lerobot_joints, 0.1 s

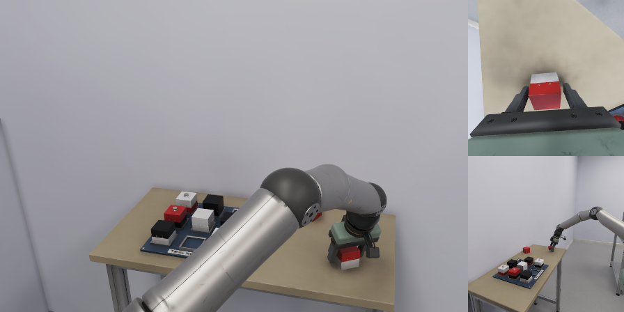R joints 39 58 18 66 6 47 -66, 688 -281 26, 33 20 -92, -52 86 0, 70. Torso joints 463. Base. Camera -368 -335 775, 87 28 -41, 29 -96 -4
{"j1.pos": 39.3, "j2.pos": 57.6, "j3.pos": 18.4, "j4.pos": 66.3, "j5.pos": 6.3, "j6.pos": 46.8, "j7.pos": -65.7, "grip.pos": 63, "t1.pos": 463.3, "forward.pos": 0.0, "left.pos": 0.0, "turn_left.pos": 0.0}

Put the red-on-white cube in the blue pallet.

{"j1.pos": 39.3, "j2.pos": 57.1, "j3.pos": 18.3, "j4.pos": 67.1, "j5.pos": 6.2, "j6.pos": 45.7, "j7.pos": -65.9, "grip.pos": 34, "t1.pos": 463.3, "forward.pos": -0.1, "left.pos": 0.0, "turn_left.pos": 0.0}
